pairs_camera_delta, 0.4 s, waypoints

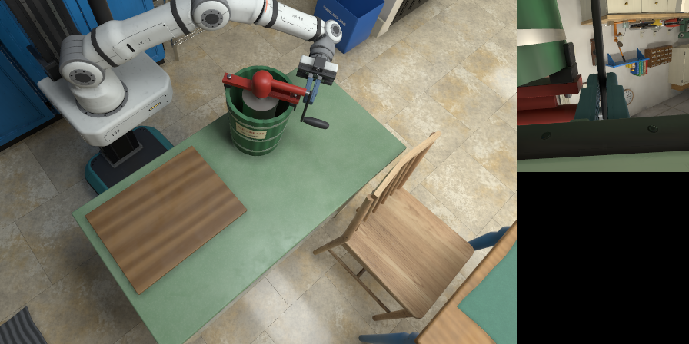R 145 -211 986, -29 92 -25, 96 28 -5, 7. Base. Camera 1054, 7 -42 -91

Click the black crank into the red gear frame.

position x=-1 y=+0 z=-1 rotation rx=+0.0 ry=+0.0 rz=-0.1 grip=+14 | base forward=+0 left=+0 turn_left=+0.0
